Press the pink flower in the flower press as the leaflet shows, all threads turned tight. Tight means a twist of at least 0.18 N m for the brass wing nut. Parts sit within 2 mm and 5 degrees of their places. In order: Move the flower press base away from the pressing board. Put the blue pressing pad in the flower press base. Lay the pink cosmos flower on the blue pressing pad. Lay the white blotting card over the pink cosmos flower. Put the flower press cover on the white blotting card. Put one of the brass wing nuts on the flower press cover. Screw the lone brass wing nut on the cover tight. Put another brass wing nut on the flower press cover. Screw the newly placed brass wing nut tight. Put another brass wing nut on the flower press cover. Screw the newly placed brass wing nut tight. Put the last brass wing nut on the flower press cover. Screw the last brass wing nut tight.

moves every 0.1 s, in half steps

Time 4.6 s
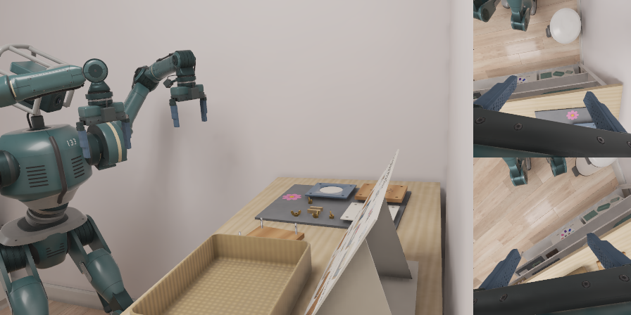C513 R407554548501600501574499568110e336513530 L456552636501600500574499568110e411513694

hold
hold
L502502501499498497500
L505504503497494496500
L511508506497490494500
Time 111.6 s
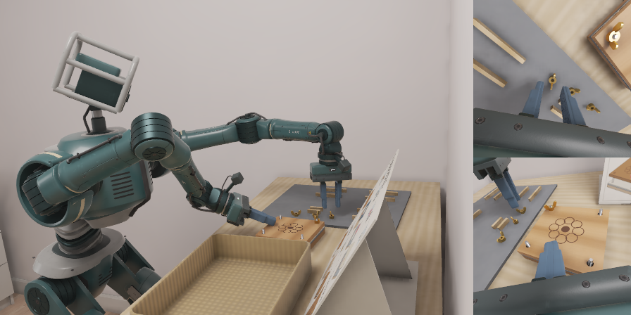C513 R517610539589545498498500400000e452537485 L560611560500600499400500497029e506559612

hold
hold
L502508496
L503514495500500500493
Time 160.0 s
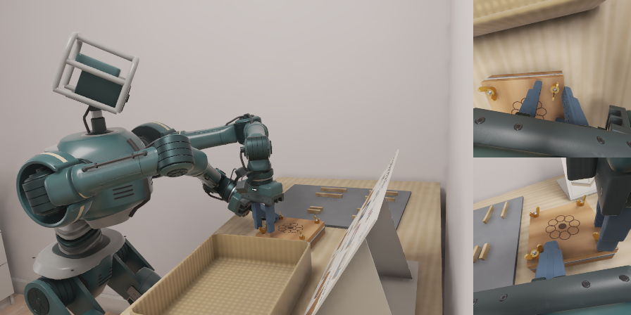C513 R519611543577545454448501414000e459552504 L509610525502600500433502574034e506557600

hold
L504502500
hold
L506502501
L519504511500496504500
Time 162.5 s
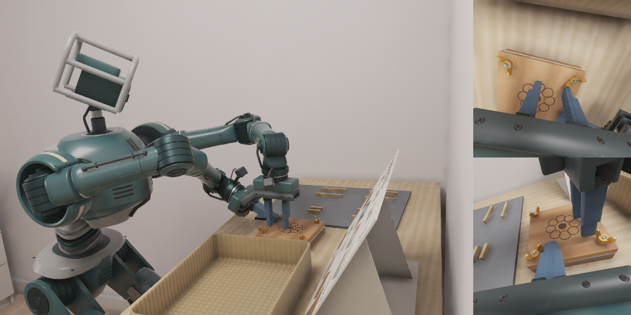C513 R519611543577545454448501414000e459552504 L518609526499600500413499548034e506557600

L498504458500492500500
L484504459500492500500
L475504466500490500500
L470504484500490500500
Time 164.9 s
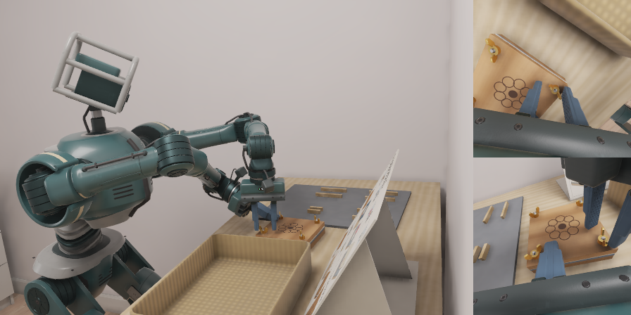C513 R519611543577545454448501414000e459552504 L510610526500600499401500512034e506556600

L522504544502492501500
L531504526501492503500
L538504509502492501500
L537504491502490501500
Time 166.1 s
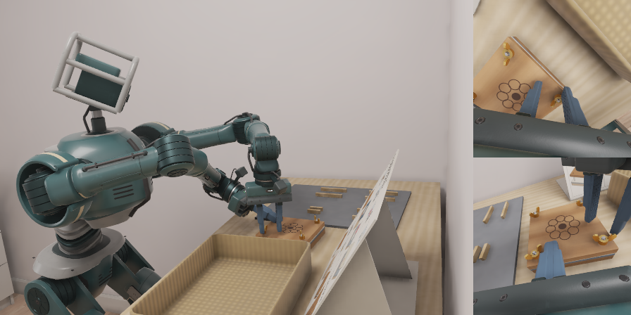C513 R519611543577545454448501414000e459552504 L511610521500600500400500493034e505555596

L483504536499492502500
L497504544500490500500
L508504541502492501500
L511504526
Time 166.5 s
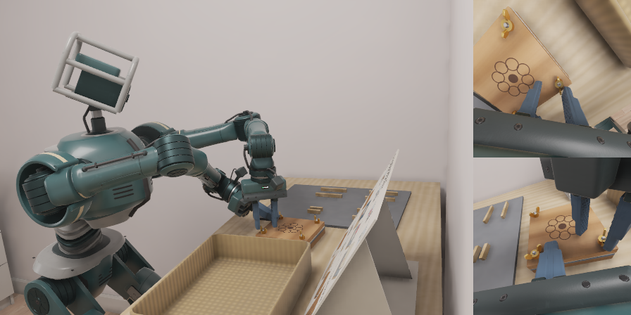C513 R519611543577545454448501414000e459552504 L511610529500600500401500487034e506555604

L509504509501498503500
hold
hold
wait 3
L505506498
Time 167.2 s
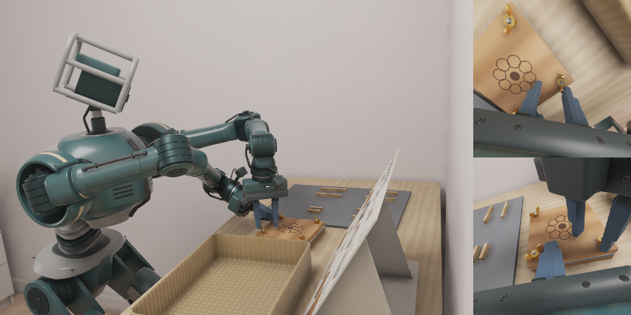C513 R519611543577545454448501414000e459552504 L511610530499600500401499487035e506555605

hold
hold
L504504500
L504504497500502500500
L494506485501516498500
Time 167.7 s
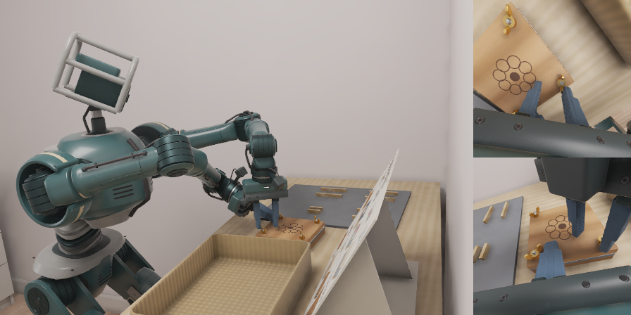C513 R519611543577545454448501414000e459552504 L511610530499600500401499487035e506555605

L487510474501528498500
L488514480500522500500
L498516492
hold
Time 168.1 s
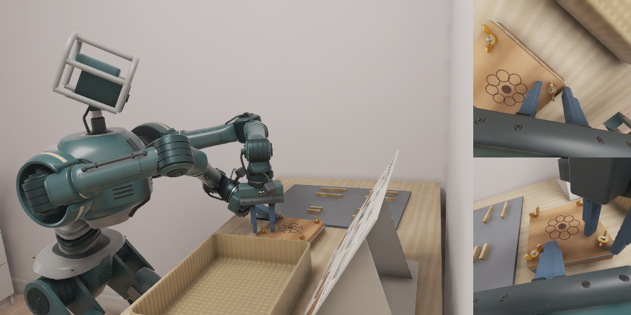C513 R519611543577545454448501414000e459552504 L508612526500600500400500501034e506556601

hold
hold
L504504500500500500466
hold
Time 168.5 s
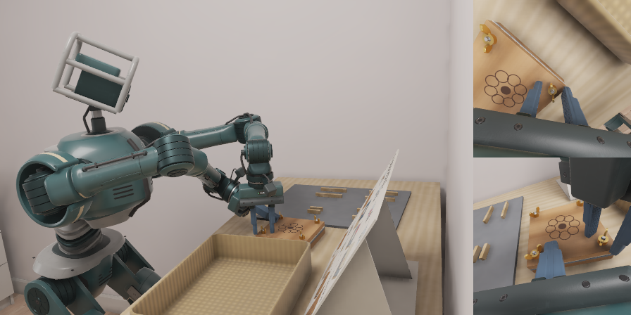C513 R519611543577545454448501414000e459552504 L508612526501600500400501501029e506557601

hold
hold
hold
hold
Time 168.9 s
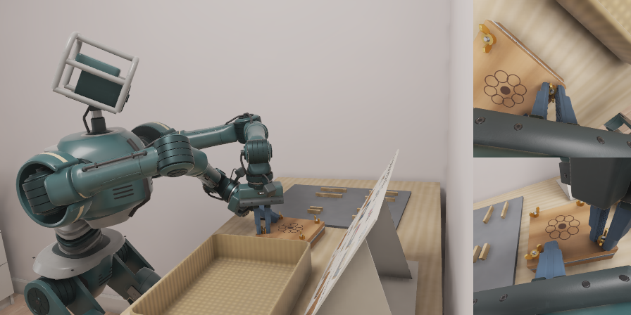C513 R519611543577545454448501414000e459552504 L508612526501600500400501501013e506557601

L504502500499520502500
L504502500499554502500
L504502500499578502500
L504502500499586502500
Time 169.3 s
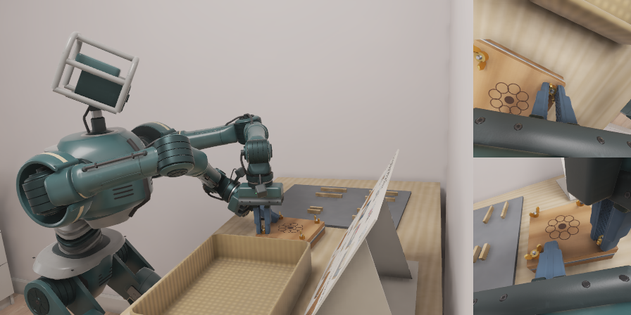C513 R519611543577545454448501414000e459552504 L508612526501600500406501533013e506557601

L504502500499588502500
L504502500499588502500
L504502500501588503500
L504502500501590503500e499496497
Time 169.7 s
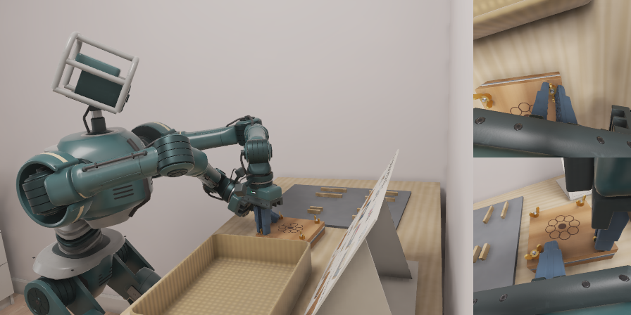C513 R519611543577545454448501414000e459552504 L508612526501600500444500583013e506559601

L504502500499570502500
L504502500499536502500
hold
hold
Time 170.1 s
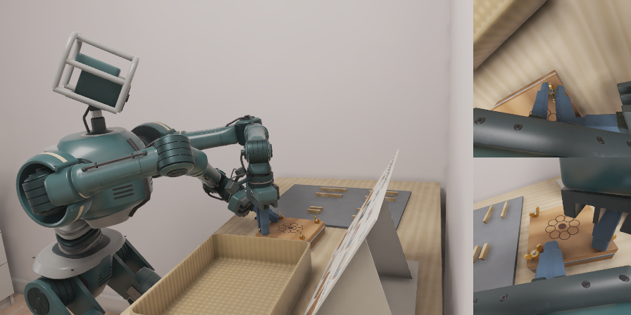C513 R519611543577545454448501414000e459552504 L508612526501600500472501596013e506559601

L504502500502502501518
hold
hold
hold
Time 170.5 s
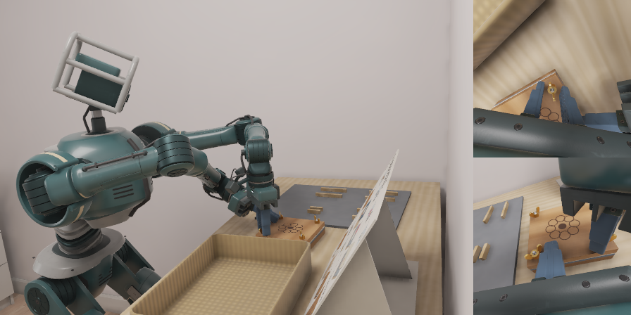C513 R519611543577545454448501414000e459552504 L509612526501600500473500596031e506558601

hold
hold
R497538501 L503502499
R497526501503500511500 L503492499
R497510501502500508500 L503478499
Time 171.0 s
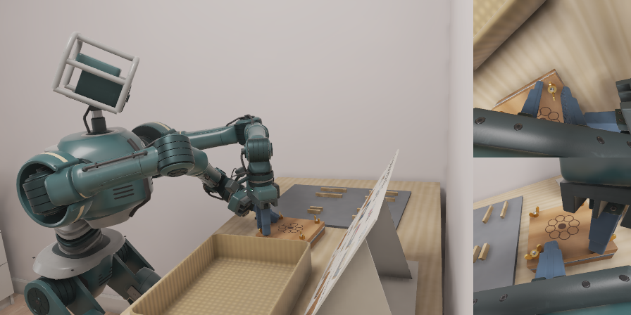C513 R518611543576546454448501415000e459552504 L509611526500600500473500596031e506558601

R499482502503500504500 L503460499
R504450502502500501540 L501444498500500500520
R507426508499500497540 L501428498
R508424518499500497540 L500420500
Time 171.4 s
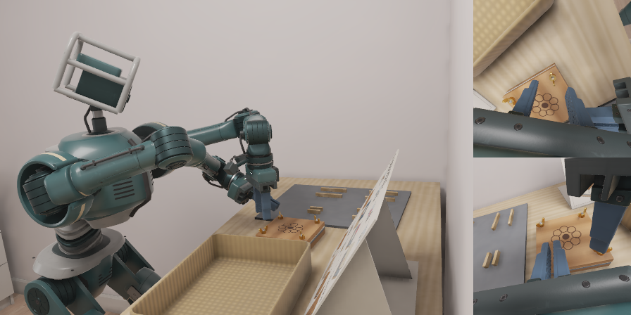C513 R519600544577545454448501414011e458547503 L509598526500600500473500596050e505553601

R512426525501500498540 L503414499
R512432527500500500535 L501414498
R509448521 L500432500
R506466515 L500456500
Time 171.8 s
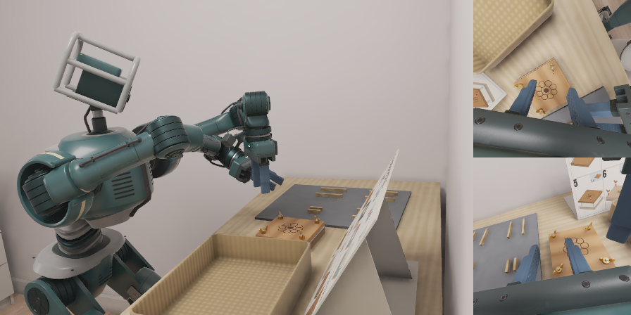C513 R521587549576546454448501415047e456541506 L509582526500600500473500596051e503545599

R503486506 L500482500
R503496504
L500500500
hold
hold
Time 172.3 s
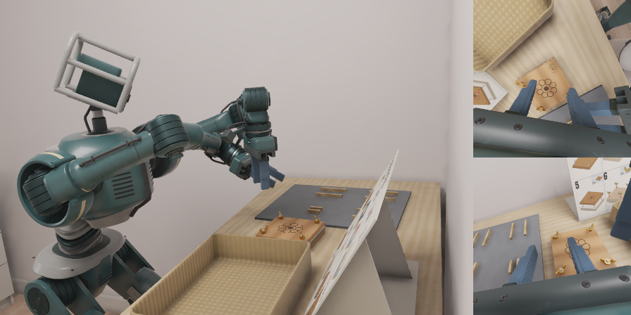C513 R522586550577545454448501414050e456540507 L509580526500600500473500596051e502543599

hold
L498502499
L496500500
hold
R500502500
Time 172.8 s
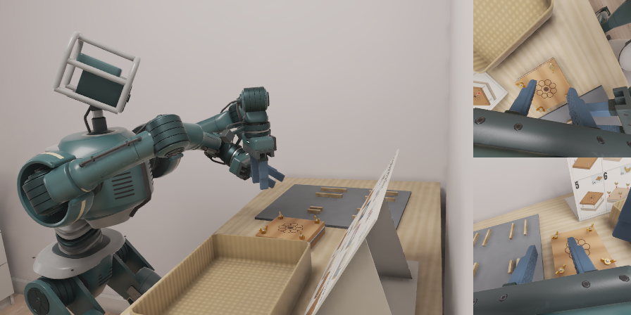C513 R522586550577545454448501414050e456540507 L508580526500600500473500596051e502543599

hold
hold
hold
hold
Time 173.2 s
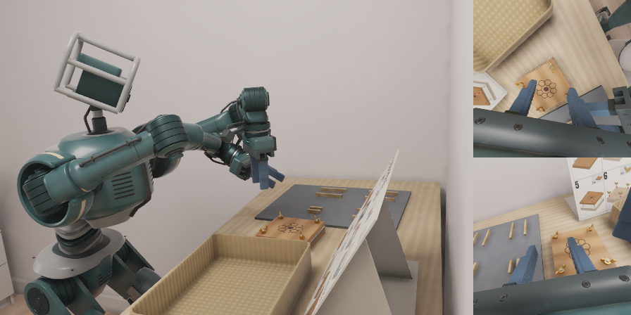C513 R522586550577545454448501414050e456540507 L508580526500600500473500596051e502543599

hold
hold
hold
hold
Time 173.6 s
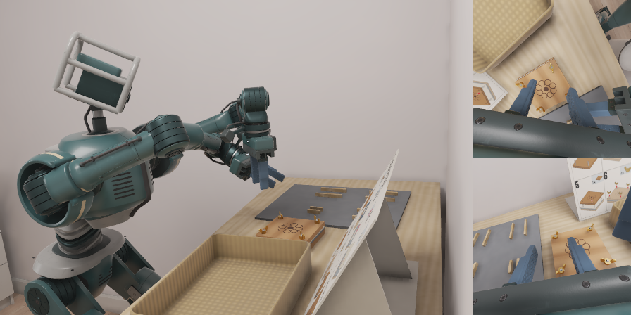C513 R522586550577545454448501414050e456540507 L508580526500600500473500596051e502543599

done
